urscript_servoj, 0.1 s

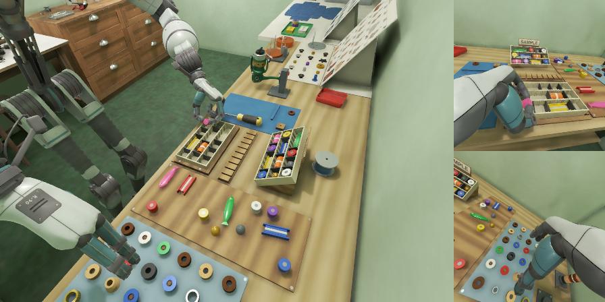R joints 26 34 3 129 30 -93 19, 583 -333 171, 0 0 -100, 100 0 0, 119, tips 21 -14 152, 30 130 154, 6 130 155. L joints 8 57 -24 128 20 -34 78, 495 185 33, 12 -61 -78, -99 -15 -3, 8, tips 25 -37 133, 27 -75 135, 9 -55 79. Torso joints 493. Base. Camera 876 -366 582, -33 60 -73, 89 45 -3
servoj([0.4566, 0.6010, 0.0450, 2.2587, 0.5284, -1.6218, 0.3393]) # right
rq_move(0) # right
set_thumb([0.021, -0.014, 0.152]) # right
set_index([0.030, 0.130, 0.154]) # right
set_middle([0.006, 0.130, 0.155]) # right
servoj([0.1339, 1.0035, -0.4204, 2.2377, 0.3566, -0.5853, 1.3528]) # left
rq_move(238) # left
set_thumb([0.025, -0.037, 0.133]) # left
set_index([0.027, -0.075, 0.135]) # left
set_middle([0.009, -0.055, 0.079]) # left
set_torso([0.493])
set_base([0.000, 0.000, 0.0000])

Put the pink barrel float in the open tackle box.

servoj([0.1323, 0.9950, -0.4244, 2.2267, 0.3513, -0.5783, 1.3472]) # left
rq_move(255) # left
set_thumb([0.025, -0.042, 0.131]) # left
set_index([0.028, -0.069, 0.133]) # left
